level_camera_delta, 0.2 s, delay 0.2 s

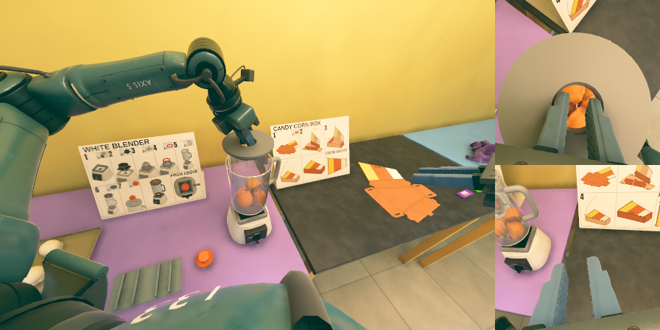R 357 230 240, -45 59 67, 82 -1 57, 21. L 0 236 380, 33 90 28, 64 0 -77, 18. Base. Head 15 40. Camera 608, 0 64 77, 100 0 0

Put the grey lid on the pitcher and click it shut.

R500500500 L504519487499500500515 B500500500
